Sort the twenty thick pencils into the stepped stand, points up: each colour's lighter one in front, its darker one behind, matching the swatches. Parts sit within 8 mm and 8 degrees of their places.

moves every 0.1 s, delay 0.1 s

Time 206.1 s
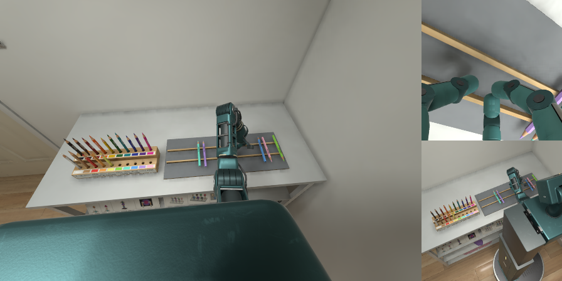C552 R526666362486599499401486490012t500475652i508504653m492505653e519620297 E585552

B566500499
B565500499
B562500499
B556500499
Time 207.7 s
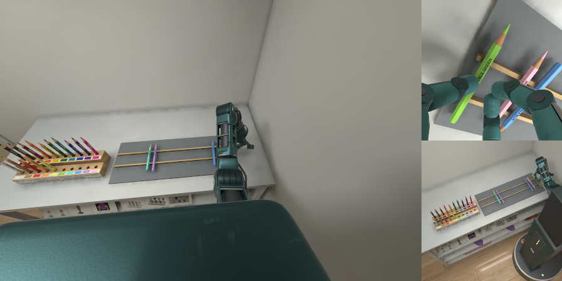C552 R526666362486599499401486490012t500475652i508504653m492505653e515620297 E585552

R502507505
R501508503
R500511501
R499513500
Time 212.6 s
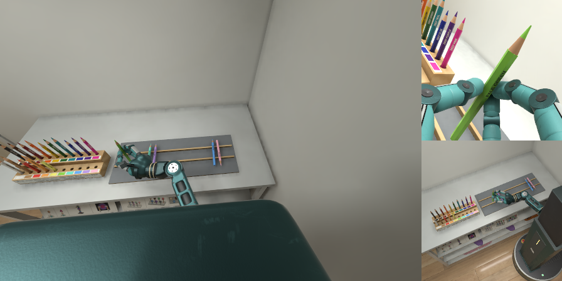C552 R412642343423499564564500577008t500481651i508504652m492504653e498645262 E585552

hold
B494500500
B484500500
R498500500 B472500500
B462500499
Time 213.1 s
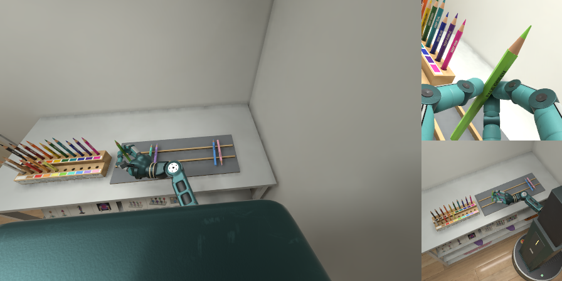C552 R411642343423499564564501577008t500481651i508504652m492504653e494645261 E585552

B453500499
B445500499
B440500499
B436500499
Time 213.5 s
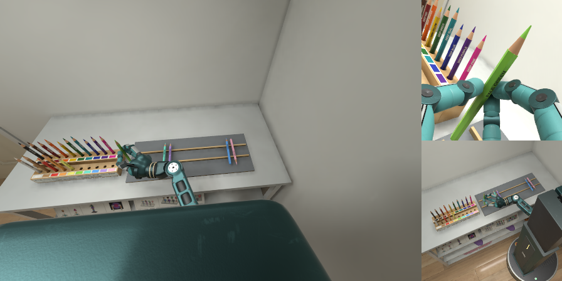C552 R411642343423499564564500577008t500481651i508504652m492504653e497645262 E585552

B435500499
B436500499
B440500499
B445500499
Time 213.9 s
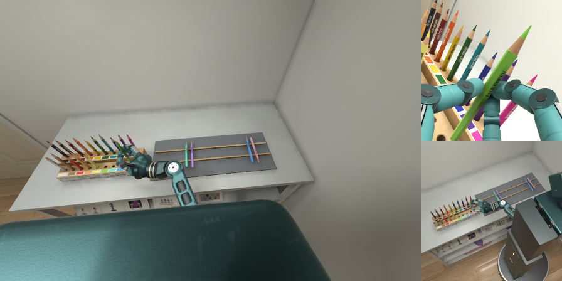C552 R412642343423500564564500577008t500481651i508504652m492504653e495645261 E585552

B452500499
B460500499
B470500499
B481500500
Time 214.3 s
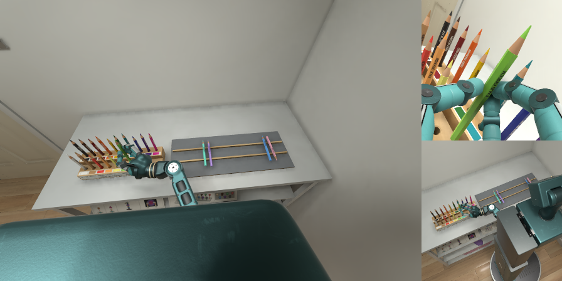C552 R412643344423500564564500577008t500481651i508504652m492504653e497645262 E585552

hold
hold
hold
hold
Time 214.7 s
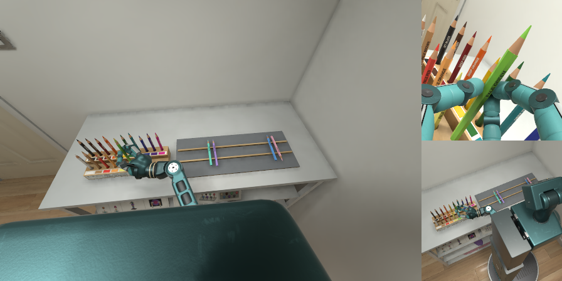C552 R412642343423499564564500577008t500481651i508504652m492504653e498645262 E585552

hold
hold
hold
hold
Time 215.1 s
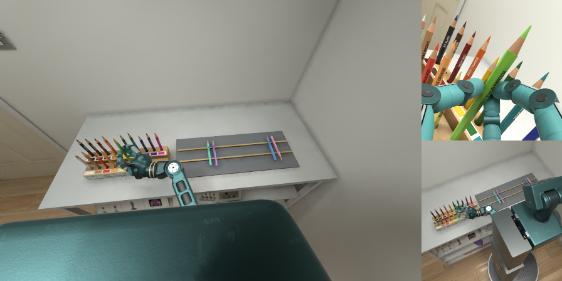C552 R412642343423500564564500577008t500481651i508504652m492504653e498645262 E585552

R498502498
R495505496
R495507497
R497507498
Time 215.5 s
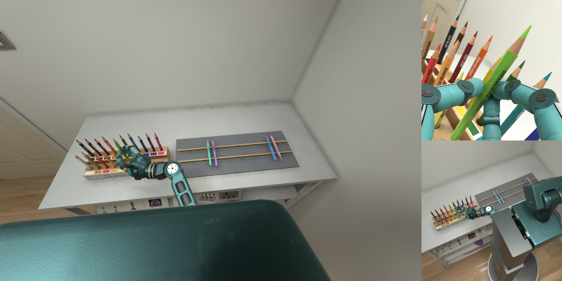C552 R410644343423499564564500577008t500481651i508504652m492504653e497645261 E585552

R499504499500499500500
R500501499
hold
hold
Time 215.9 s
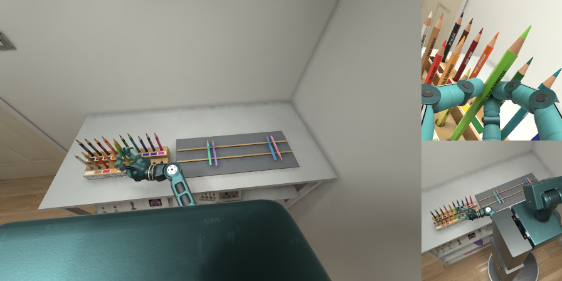C552 R410645342423500563563500577008t500481651i508504652m492504653e497645261 E585552

R498503501498500497500
R497506502497500496500
R498507501498500497500
R499508500
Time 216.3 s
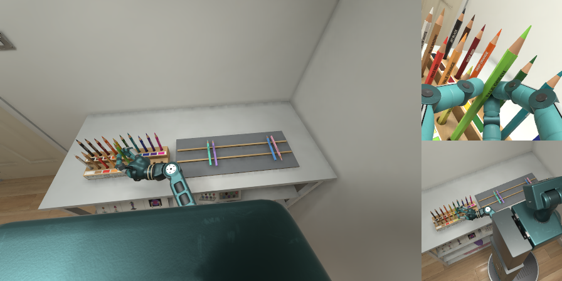C552 R409647343423504563563500578008t500481651i508504652m492504653e497645262 E585552

R500509500
R500510500
R500512500
R500514500
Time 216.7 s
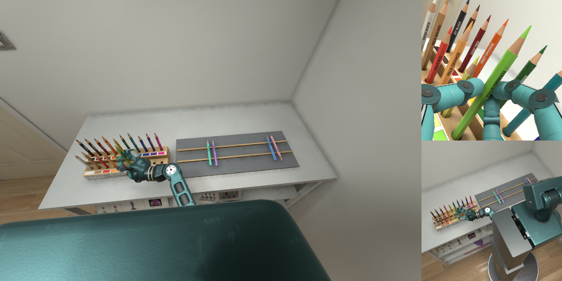C552 R409651343423505563563500577008t500481651i508504652m492504653e497644262 E585552

R500513500
R501510500
R501506500
hold
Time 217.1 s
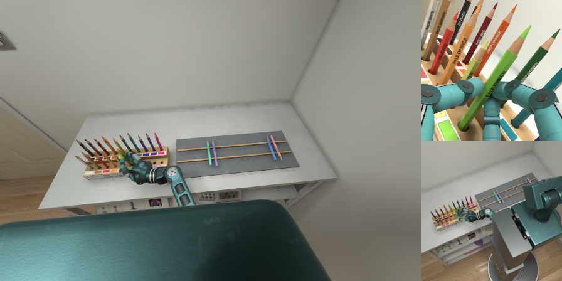C552 R409657343423505563563500577008t500481651i508504652m492504653e496644263 E585552

hold
Rt500495500i499500501m500500499
Rt500491500i499499502m501500498
Rt500489500i498499502
Rt500494500i499499501
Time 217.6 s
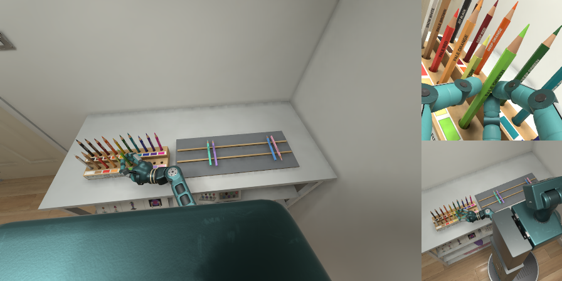C552 R409657343423505563563500577012t500475651i508505653m493504652e496644263 E585552

Rt500501500i499500499m500500501
Rt500504501
hold
hold
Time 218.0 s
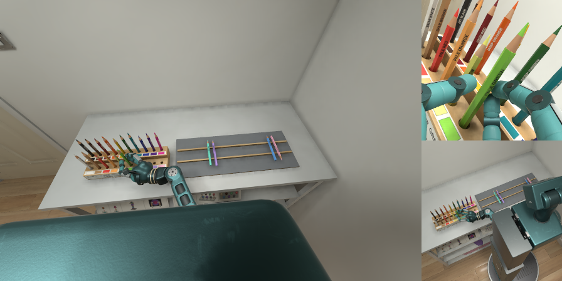C552 R409657343423505563563500577013t500473652i507504653m492505653e496644263 E585552

hold
hold
R506499496
R513498493
R522497491498501499500
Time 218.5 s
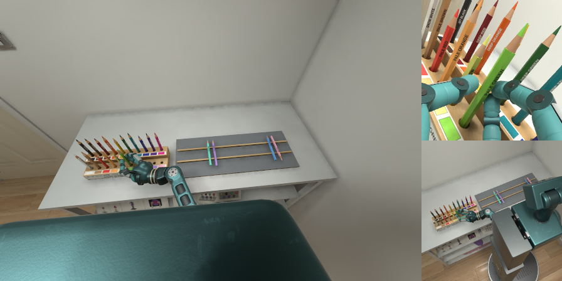C552 R411657341423505563563500577012t500475652i507504653m492505653e498646260 E585552

R531496494494501497500
R541496507488502493500
R549498520481504490500
R554498523478507487500
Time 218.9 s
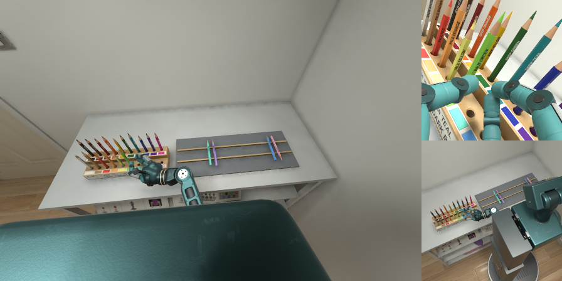C552 R424655341424516563565504576012t500475652i507504653m492505653e503648257 E585552

R556497522477508485500
R557499523475510482500
R557501526473512480500
R556503528472514480500
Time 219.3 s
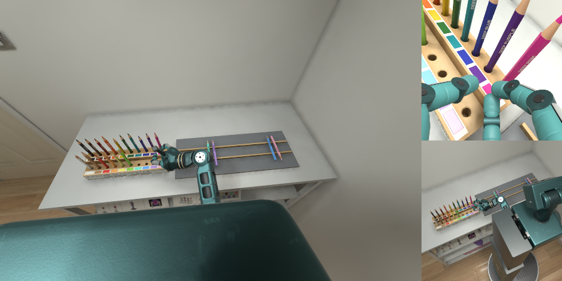C552 R452656352443558558577513562012t500475652i508504653m492505653e509643270 E585552

R553504529472515479500
R551504526473516479500
R550503521475516479500
R547502516477516480500
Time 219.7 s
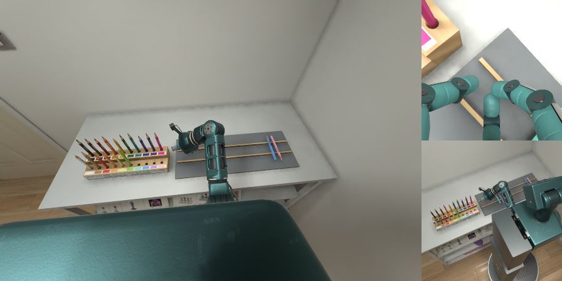C552 R476659363477591535592509538012t500475652i508504653m492505653e510629289 E585552

R545501513479517481500
R540502509482515483500
R533505505486512486500
R521511502492508491500
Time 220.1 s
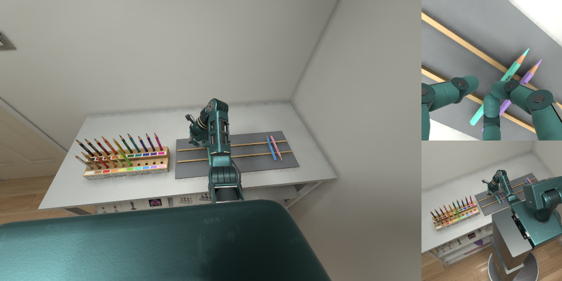C552 R496661367508599507598491515012t500475652i508504653m492505653e511614302 E585552

R510515501
R504510500500501499500
R501504500
hold
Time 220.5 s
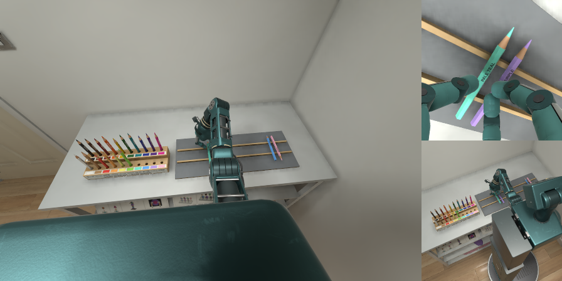C552 R501666367514599502598486511012t500475652i508504653m492505653e512613302 E585552

hold
R500506499
R501513499
R501516499
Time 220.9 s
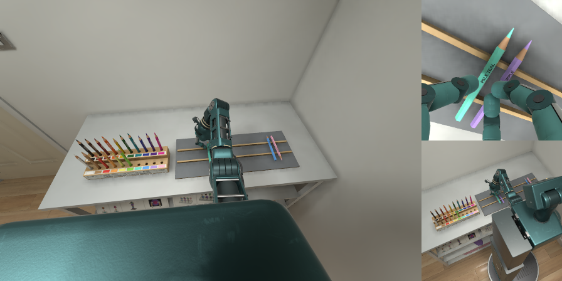C552 R500668367514599502598486511012t500475652i508504653m492505653e512614302 E585552

R501514500
R502511500
R502507500
R501505500
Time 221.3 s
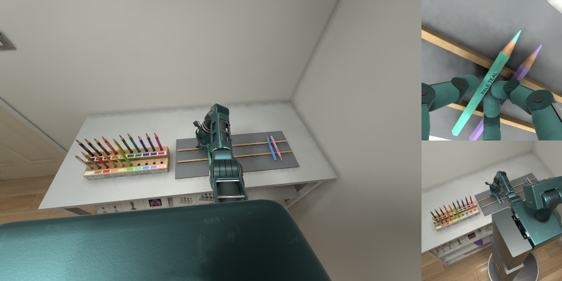C552 R501673367514599502598486511012t500475652i508504653m492505653e512614302 E585552

R500503500
hold
hold
hold
Rt500505500
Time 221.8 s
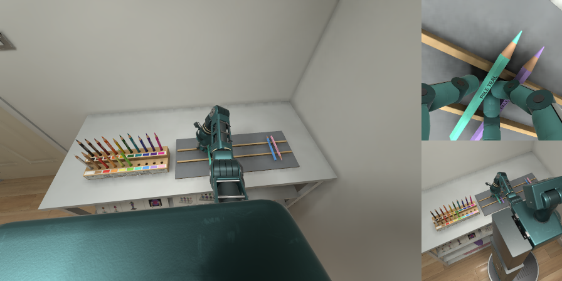C552 R501675367514599502598486511012t500475652i508504653m492505653e512614302 E585552

hold
hold
Rt500505500
Rt500506500i499499499m502499499
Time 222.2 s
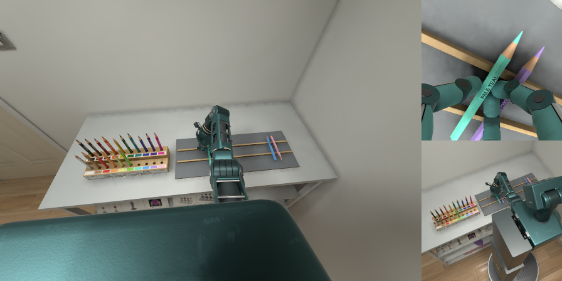C552 R501675367514599502598486511010t500478653i508504653m492505653e512614302 E585552

Rt500508498i499499498m502499498
Rt500508497i498499497m503498498
Rt500507496m504498497
Rt500506496i497498498
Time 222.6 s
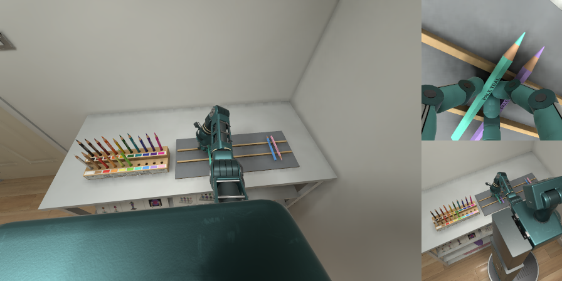C552 R501675367514599502598486511008t500481653i508505652m492504652e512614302 E585552

hold
hold
hold
R499492500
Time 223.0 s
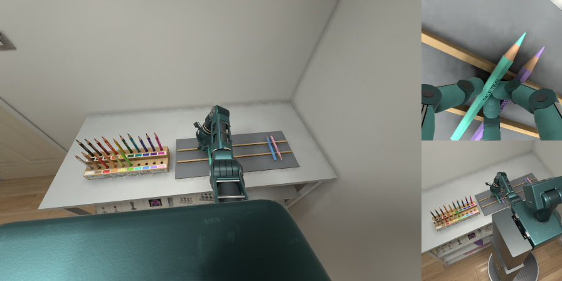C552 R501675367514599502598486511008t500481652i508504652m492504652e512614302 E585552

R497483499500499501500
R492477499503497504500
R485477499506495507500
R477481496511491512500
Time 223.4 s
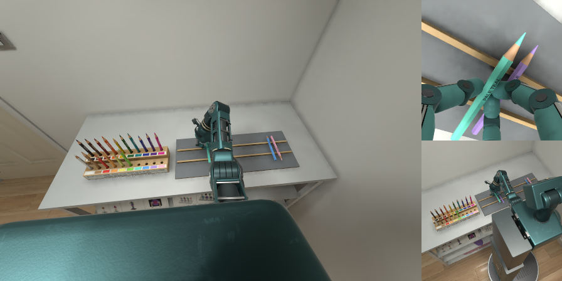C552 R499667367510599506599490513008t500481652i508504652m492504652e512615301 E585552

R470486493516487517500
R465488489520485520500
R462486486523484522500
R459484481525484523500
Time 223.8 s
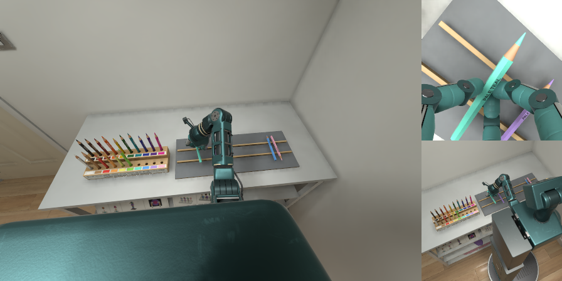C552 R481659363476591534593511536008t500481652i508504652m492504652e513631288 E585552

R457484477526485523500
R455484473528486523500
R453483471529488523500
R450479471529489521500
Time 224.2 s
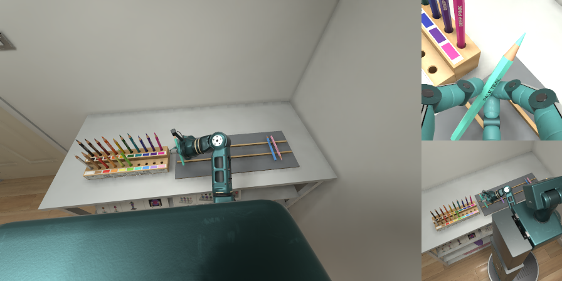C552 R461651352441557557577519561008t500481652i508504652m492504652e512644268 E585552

R446478473530489520500
R443484477529491518500
R441494481526493514500
R444507487521496509500
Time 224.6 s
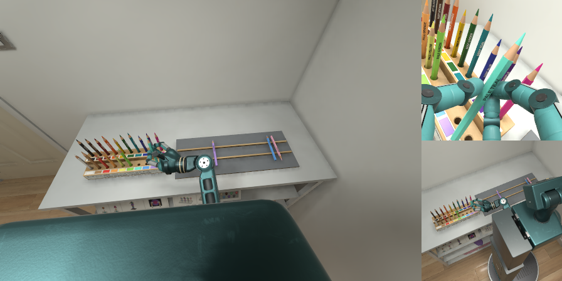C552 R435642342423513563564507577008t500481652i508504652m492504652e507648257 E585552

R451516494515499506500
R465513503508500503500
R478505510
R490501509
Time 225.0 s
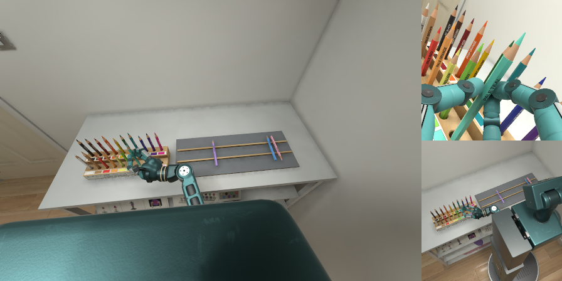C552 R419646343422500563563500578008t500481652i508504652m492504652e502647259 E585552

R497500503
hold
hold
R500504500
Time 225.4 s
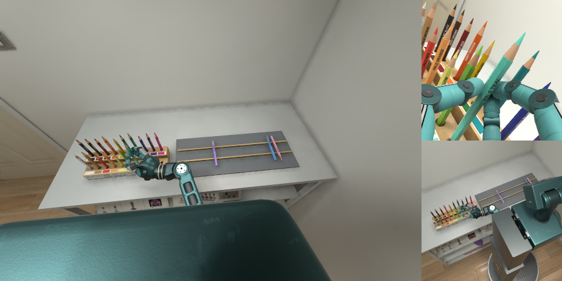C552 R418646343422500563563500578008t500481652i508504652m492504652e501646260 E585552

R499507501
R499508501
R500507500500500499500
R500508499
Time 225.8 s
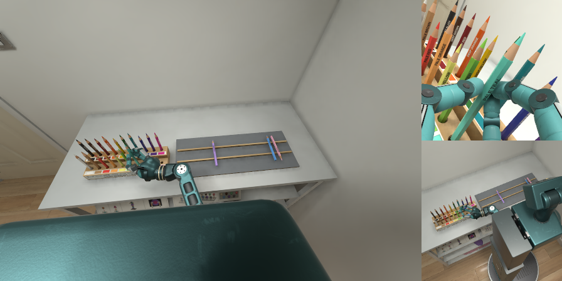C552 R418649344422501563563500578008t500481652i508504652m492504652e501646260 E585552

R500511500
R500513500
R500513500
R500513500
